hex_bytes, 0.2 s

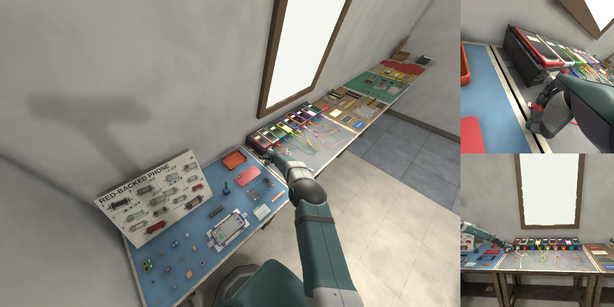R 241 830 622, -19 98 7, 34 0 94, 8, tips 18 30 106, 18 64 108, 6 44 74. Base. Head 52 50. Camera 825, 0 77 64, 100 0 0

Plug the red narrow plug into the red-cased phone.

7F3809826800800800FA58008377FE8087C2800800800800800800800800800
